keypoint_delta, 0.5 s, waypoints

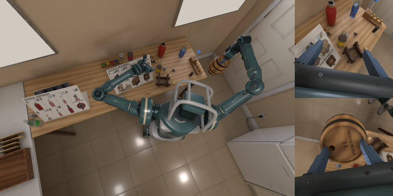R 655 896 597, 1 100 -1, -68 0 -73, 69. L 89 1000 592, 49 65 58, 77 0 -64, 91. Base. Camera 1380, 7 95 29, 100 -7 0

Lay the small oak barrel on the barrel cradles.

R492515506493507488481493487 L500500500 B500500500
